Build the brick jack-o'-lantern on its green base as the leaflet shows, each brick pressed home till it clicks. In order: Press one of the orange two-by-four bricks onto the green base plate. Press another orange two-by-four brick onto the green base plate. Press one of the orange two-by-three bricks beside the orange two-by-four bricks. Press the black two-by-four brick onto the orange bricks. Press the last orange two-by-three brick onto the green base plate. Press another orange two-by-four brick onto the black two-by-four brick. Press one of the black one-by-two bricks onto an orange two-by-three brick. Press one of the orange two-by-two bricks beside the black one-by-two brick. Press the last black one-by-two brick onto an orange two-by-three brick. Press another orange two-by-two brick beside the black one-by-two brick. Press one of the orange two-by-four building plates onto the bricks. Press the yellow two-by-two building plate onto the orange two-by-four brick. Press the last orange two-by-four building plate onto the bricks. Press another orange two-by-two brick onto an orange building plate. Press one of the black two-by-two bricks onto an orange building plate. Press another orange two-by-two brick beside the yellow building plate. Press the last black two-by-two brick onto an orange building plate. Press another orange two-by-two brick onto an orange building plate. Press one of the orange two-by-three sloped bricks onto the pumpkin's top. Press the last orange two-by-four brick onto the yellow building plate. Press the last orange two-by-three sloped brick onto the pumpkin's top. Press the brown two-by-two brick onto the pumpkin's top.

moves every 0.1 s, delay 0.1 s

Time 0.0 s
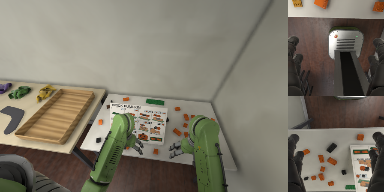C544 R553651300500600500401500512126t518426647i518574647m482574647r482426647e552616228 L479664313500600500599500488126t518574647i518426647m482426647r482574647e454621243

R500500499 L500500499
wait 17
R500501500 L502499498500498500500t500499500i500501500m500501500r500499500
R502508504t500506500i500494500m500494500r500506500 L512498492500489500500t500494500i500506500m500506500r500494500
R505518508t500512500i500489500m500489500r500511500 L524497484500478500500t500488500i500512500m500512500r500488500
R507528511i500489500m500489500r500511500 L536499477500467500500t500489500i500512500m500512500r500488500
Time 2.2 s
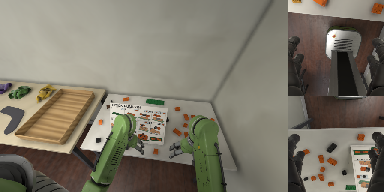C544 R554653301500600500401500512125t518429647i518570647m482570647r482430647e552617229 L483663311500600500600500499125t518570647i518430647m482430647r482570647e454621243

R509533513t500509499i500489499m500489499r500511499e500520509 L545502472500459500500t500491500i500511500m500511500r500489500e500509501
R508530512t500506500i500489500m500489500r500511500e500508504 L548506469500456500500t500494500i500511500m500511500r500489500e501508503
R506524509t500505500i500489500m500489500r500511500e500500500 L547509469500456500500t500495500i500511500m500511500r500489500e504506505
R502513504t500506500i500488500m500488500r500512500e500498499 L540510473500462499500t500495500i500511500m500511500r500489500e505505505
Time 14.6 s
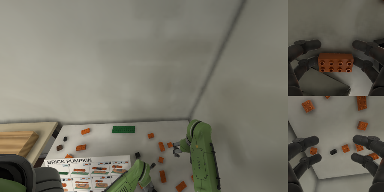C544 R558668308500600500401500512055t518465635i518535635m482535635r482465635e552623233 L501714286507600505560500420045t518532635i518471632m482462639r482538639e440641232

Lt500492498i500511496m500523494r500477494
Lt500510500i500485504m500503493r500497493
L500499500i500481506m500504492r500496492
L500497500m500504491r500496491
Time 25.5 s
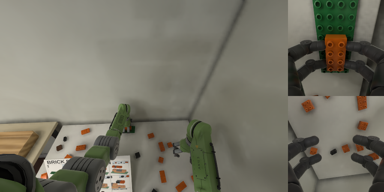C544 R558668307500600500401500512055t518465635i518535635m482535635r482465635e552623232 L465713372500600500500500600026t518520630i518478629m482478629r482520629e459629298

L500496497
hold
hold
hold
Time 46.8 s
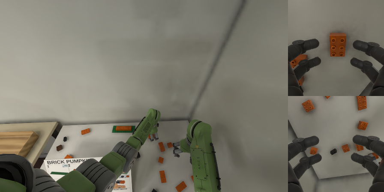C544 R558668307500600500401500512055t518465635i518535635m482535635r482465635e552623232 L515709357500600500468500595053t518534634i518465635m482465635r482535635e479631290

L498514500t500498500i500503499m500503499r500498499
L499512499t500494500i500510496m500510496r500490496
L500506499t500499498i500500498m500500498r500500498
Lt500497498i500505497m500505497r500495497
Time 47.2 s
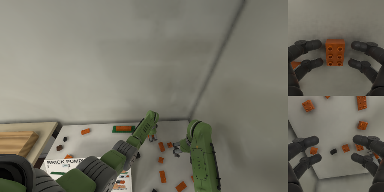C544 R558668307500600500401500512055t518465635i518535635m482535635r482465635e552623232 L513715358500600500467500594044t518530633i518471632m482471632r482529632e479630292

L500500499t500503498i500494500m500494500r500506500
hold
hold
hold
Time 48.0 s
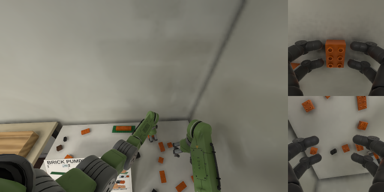C544 R558668307500600500401500512055t518465635i518535635m482535635r482465635e552623232 L514716358500600500467500594040t518528631i518473630m482473630r482527630e479630292

Lt500492500i500505500m500502500r500498500
Lt500500498i500507496m500508496r500493496
Lt500496495i500516491m500516491r500485491
Lt500491492i500522486m500523486r500478487
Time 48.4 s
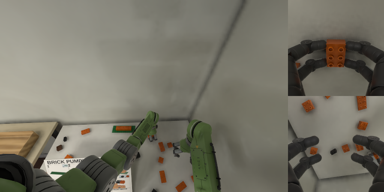C544 R558668307500600500401500512055t518465635i518535635m482535635r482465635e552623232 L514716358500600500467500594028t518521632i518478632m482478631r482522631e480630292

L500494499i500519489m500520489r500479488
L495487501500501500500t501490495i500518490r500479489
L473481509500505500500
L450478517499510500500
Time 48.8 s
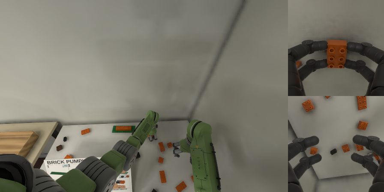C544 R557668307500600500401500512055t518465635i518535635m482535635r482465635e552623232 L513713358500600500468500595026t518522629i518480629m482480630r482521630e479630291

L442481520499513500500
L444486520500512500500
L445491519500512501500
L448493519500511501500
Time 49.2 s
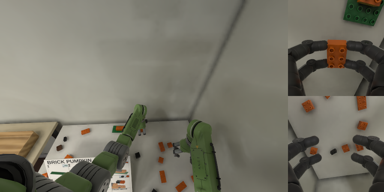C544 R558668307500600500401500512055t518465635i518535635m482535635r482465635e552623232 L492706366501600500483500599026t519522629i518480629m482480630r482522630e469631293

L457499516500509501500
L466504511500507501500
L481505505500504500500
L493504501
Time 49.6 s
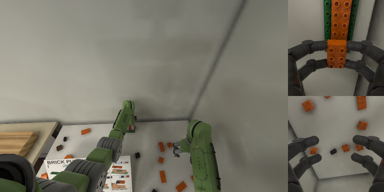C544 R558668307500600500401500512055t518465635i518535635m482535635r482465635e552623232 L473705373500600500497500600026t519522629i518480629m482480630r482522630e462629297

L500502500
L501500499501500501500
hold
hold
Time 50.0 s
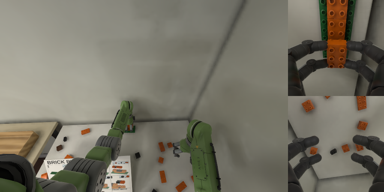C544 R558668307500600500401500512055t518465635i518535635m482535635r482465635e552623232 L471707373500600500499500600026t519522629i518480629m482480630r482522630e461629298

hold
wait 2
L501499499
hold
hold
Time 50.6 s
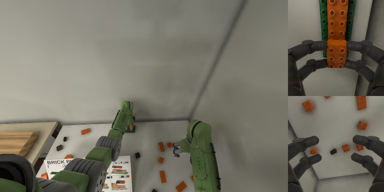C544 R558668307500600500401500512055t518465635i518535635m482535635r482465635e552623232 L471707373500600500498500600026t519522629i518480629m482480630r482522630e462629298

hold
L499502498
L499504498
L499504499
L499504499
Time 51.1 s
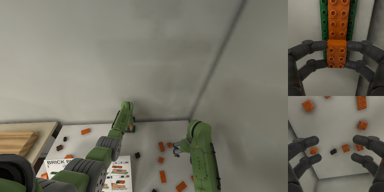C544 R558668307500600500401500512055t518465635i518535635m482535635r482465635e552623232 L471708373500600500498500600026t519522629i518480629m482480630r482522630e462629298

L499509498
L500513498
L500512497
hold
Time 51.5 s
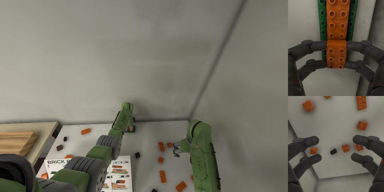C544 R558668308500600500401500512055t518465635i518535635m482535635r482465635e552623233 L471710374500600501498499600027t519522629i518480629m482479629r482521629e461628300

hold
L500505497t500493497i500515493m500515493r500484493
L500501498500500500500t500498499i500506498m500506498r500494498
L500500498t500501500i500500501m500500501r500500501
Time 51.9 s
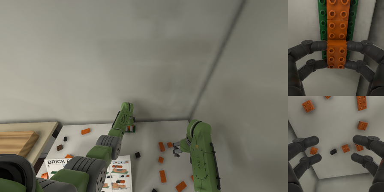C544 R558668308500600500401500512055t518465635i518535635m482535635r482465635e552623233 L471710374500600501498499600027t519522629i518480629m482480629r482522629e462628299

Li500499500m500499500r500501500
L500500498t500502500i500498500m500498500r500501500
L500498498t500502500i500498500m500498500r500502500
L500488498t500506501i500493500m500493500r500505500
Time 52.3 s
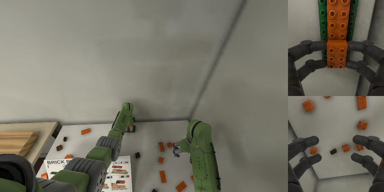C544 R558668307500600500401500512055t518465635i518535635m482535635r482465635e552623232 L471710373500600501498499600031t519525629i518478629m482478629r482524630e461629298

L501475497500502500500t500510505i500487505m500487505r500513505
L511463486500510500500t500509506i500488506r500511506
L522457471499519500500t499506505m500492505
L530460459499526500500
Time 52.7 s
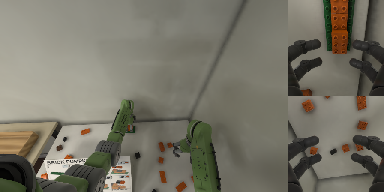C544 R558668307500600500401500512055t518465635i518535635m482535635r482465635e553623232 L474699369501600502508498600052t519534634i518466634m482466634r482535635e462631293

L533468453499530500500
L533476449499533501500
L532481448498534501500
L531486445498535500500
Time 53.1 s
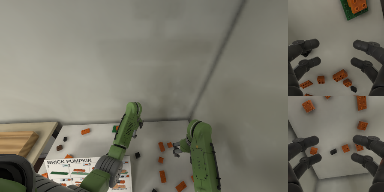C544 R558668307500600500401500512055t518465635i518535635m482535635r482465635e552623232 L488685350500600502550498586055t518535635i518465635m482464635r482536636e464636278

L530490443498536500500
L528495440498536500500
L525500439499536500500
L522505438499537500500e488506465
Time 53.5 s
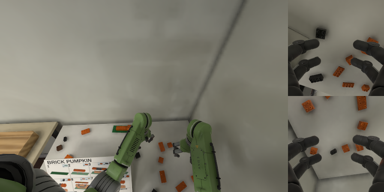C544 R558668307500600500401500512055t518465635i518535635m482535635r482465635e552623232 L500682326500600501586499551055t518536635i518465635m482464635r482536636e464637262

L520510438499536500500e485506468
L517515439498535500500e482505470
L514519439499535500500e478504473
L511523439499534500500
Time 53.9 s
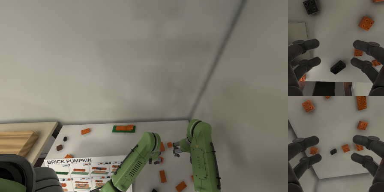C544 R558667308500600500401500512055t518465635i518535635m482535635r482465635e552622233 L509686301500600501600500501055t518536635i518465635m482464635r482536636e458639248

L509526440499533500500
L507530443499531499500
L505533446499529499500
L503533455499524499500
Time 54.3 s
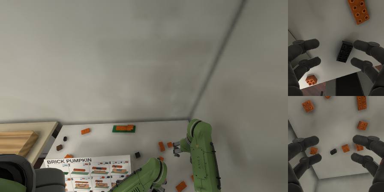C544 R558667308500600500401500512055t518465635i518535635m482535635r482465635e552622233 L513698277500600501590501455055t518536635i518465635m482464635r482536636e447641240

L502528468499517499500
L501517483499509499500
L500507494
hold
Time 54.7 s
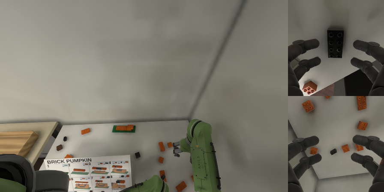C544 R558667308500600500401500512055t518465635i518535635m482535635r482465635e552622233 L514707266500600500578500438055t518536635i518465635m482464635r482536636e442642240

hold
L499513501t500498497i500503496m500503496r500497496
L499525503500499500500t500491495i500508495m500509495r500492495
L499521503t500488496i500512496m500512496r500488496
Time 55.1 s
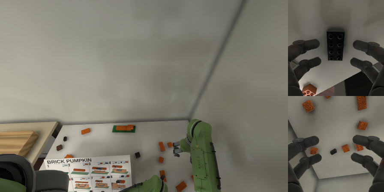C544 R558667308500600500401500512055t518465635i518535635m482535635r482465635e552622233 L514711266500600500578500438052t518534634i518466633m482466634r482534634e442642240

L500509501500499499500i500511498m500511498r500489498
L500503499i500511499m500511499r500490499
Li500505500m500505500
Lt500497500i500499500m500501500r500499500
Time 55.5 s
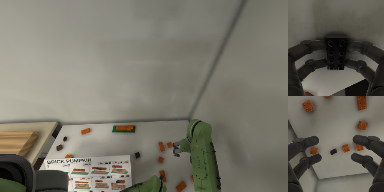C544 R558667308500600500401500512055t518465635i518535635m482535635r482465635e552622233 L514715266500600500579499439030t518524631i518478631m482478631r482523631e442643240

L500499500t500492497i500506497m500507496r500492496
L500494500t500487494i500515492m500516491r500484491
L500485504500498500500t500485492i500522487m500522487r500478487
L502471524500489500500i500522488r500479489
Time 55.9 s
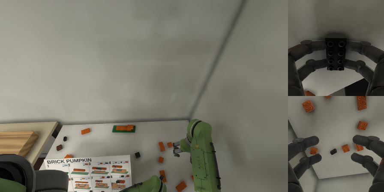C544 R558667308500600500401500512055t518465635i518535635m482535635r482465635e552622233 L514713267501600500579499439026t518521630i518479630m482479630r482521630e442643240

L502460546500479501500m500521490r500480490
L502460556500474501500i500521489
L499467556500473501500
L496472556500473501500
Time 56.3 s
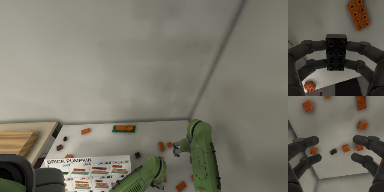C544 R558667308500600500401500512055t518465635i518535635m482535635r482465635e552622233 L514698285501600499594499465026t518521630i518479630m482479630r482521630e449642241

L494475556500472501500
L491477556501471501500
L487479556501470501500
L482483556501469501500
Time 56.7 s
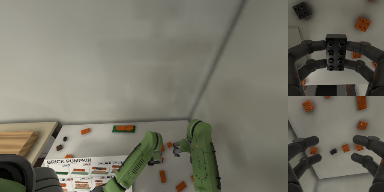C544 R558667308500600500401500512055t518465635i518535635m482535635r482465635e552622233 L511688309501600499600499506026t518521630i518479630m482479630r482521630e460640250

L479486556501469501500
L475490554501468501500
L471494553501468501500
L466498551501468500500
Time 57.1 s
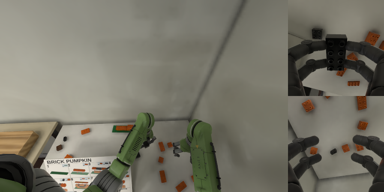C544 R558667307500600500401500512055t518465635i518535635m482535635r482465635e552622233 L501683332500600499586500550026t518521630i518479630m482479630r482521630e465637264

L463502548501468500500
L460506545501468501500
L459510543501469501500
L456513540501470501500
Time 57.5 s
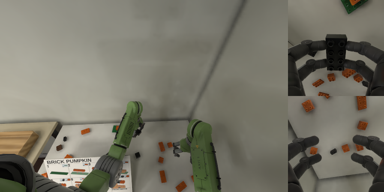C544 R558667307500600500401500512055t518465635i518535635m482535635r482465635e552622232 L485685353500600499554501584026t518521630i518479630m482479630r482521630e465634278

L455516537501471500500
L454521533501473500500
L456526529501475501500
L464527522501480501500
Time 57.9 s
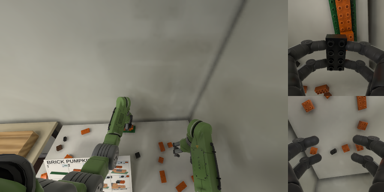C544 R558667307500600500401500512055t518465635i518535635m482535635r482465635e552622232 L466693368501600498516502599026t518521630i518479630m482479630r482521630e460632290

L475525514502486500500
L487517506502493500500
L496508501
L500503499
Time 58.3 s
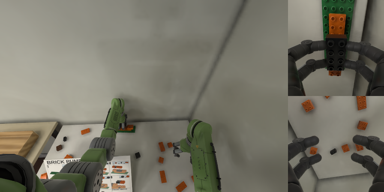C544 R558667307500600500401500512055t518465635i518535635m482535635r482465635e553622232 L457702373501600499499501600026t518521630i518479630m482479630r482521630e455629297

hold
hold
hold
L502505499501501501500t500486491r500481490
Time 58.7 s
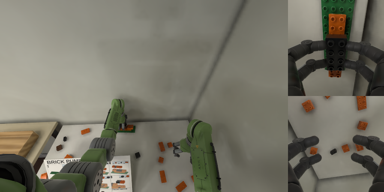C544 R558667307500600500401500512055t518465635i518535635m482535635r482465635e552622232 L457703373501600499499501600026t518521631i518479630m482479630r482521630e455629297

L504511499501502501500
L504512499
L503509499
L502506499
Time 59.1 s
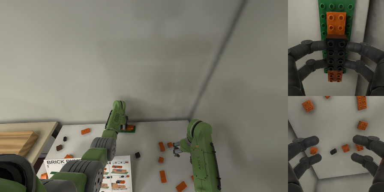C544 R558667307500600500401500512055t518465635i518535635m482535635r482465635e552622232 L458707373500600500501500600026t517521630i518479630m482479630r482521630e456629297

L501505499
L500511498
L499517497
L499517496t501486493m500521489r500480489
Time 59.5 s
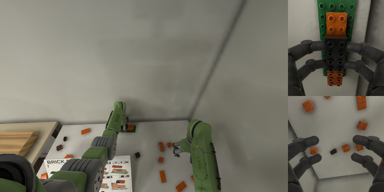C544 R558667307500600500401500512055t518465635i518535635m482535635r482465635e552622233 L458709375500600501501499600027t517521629i518479629m482479630r482520629e456629299

hold
hold
hold
R500498512 L500507497499500500500t500489495i500516493m500516493r500485493
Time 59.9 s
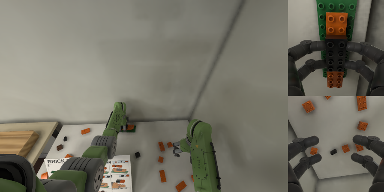C544 R558667308500600500401500512055t518465635i518535635m482535635r482465635e552623234 L458710375500600501501499600027t518521629i518478629m482478629r482520629e456629300

R501496523 L500502499500500500500t500497499i500506499m500506499r500494499
R502496535 L500501499t500501500i500500501m500500501r500500501
R503498539 L500500499t500502500i500499500m500499500r500501500
R503500535 Lt500502500i500499500m500499500r500502500
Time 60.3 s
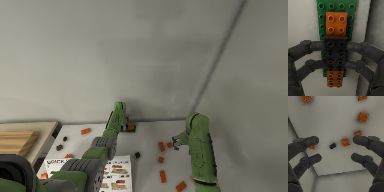C544 R558666318500600499401500512055t518465635i518535635m482535635r482465635e553622241 L459709374500600501501499600028t518522629i518478629m482477629r482521630e456629298

R502501526 L500498498t500503501i500498500m500498500r500502500
R501501513 L500488498t500506500i500495500m500495500r500506500
L500476497500497500500t500511504i500487505m500488505r500514505
R500499498 L500466490500484500500t500510505i500489506m500489506r500512506
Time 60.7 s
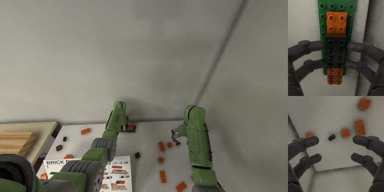C544 R559667327500600499401500512055t518465635i518535635m482535635r482465635e554621252 L459706373500600501500499600037t518527630i518474629m482474630r482525630e456630296

L501462482500469500500
R500499499 L502465477499461500500r500502502
L502470477499459500500t501500500
L502473477498458500500
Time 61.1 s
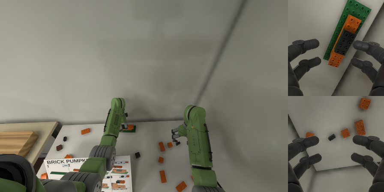C544 R559667327500600500401500512055t518465635i518535635m482535635r482465635e554622252 L459692367499600502457498590055t518535635i518464635m482465635r482536635e456633290

L501476477498458500500
L501478478498458501500t500501501
L502481477497458501500
L502483477497459500500
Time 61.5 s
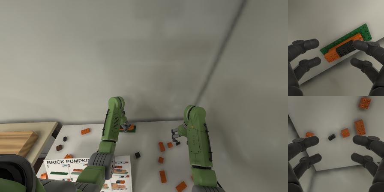C544 R559667327500600500401500512055t518465635i518535635m482535635r482465635e554622252 L460682357498600500413499549055t519535635i518464635m482465635r482535635e457636282

L502485477496459500500
L501488478496458500500
L501491478495458500500
L501494478494458499500
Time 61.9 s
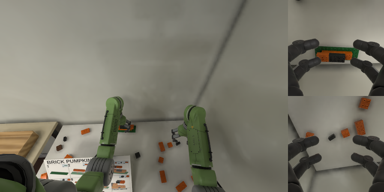C544 R559667327500600500401500512055t518465635i518535635m482535635r482465635e554622252 L461676348500600495400500491055t518536636i518464635m482465635r482535635e456636278

L501496478493459498500
L500499477493459496500
L500501478494460495500
L500504481494466495500
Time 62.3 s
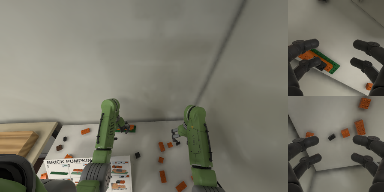C544 R559667327500600500401500512055t518465635i518535635m482535635r482465635e554622252 L461675338510599489424501435055t518536636i518464635m482465635r482535635e455633272

L500507485495474495500
L500505491497485497500
hold
hold
